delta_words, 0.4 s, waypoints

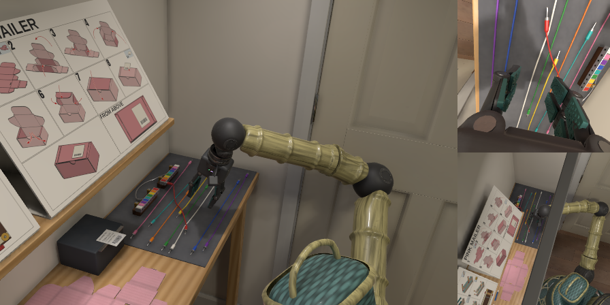R -32 695 1010, -25 95 20, -90 -31 32, 54. Base. Camera 763, 3 48 88, 100 -6 0

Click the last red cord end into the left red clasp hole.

R left 8 down 18 near 37 tipaway 9 ccw 22 tipleft 2 B500500500
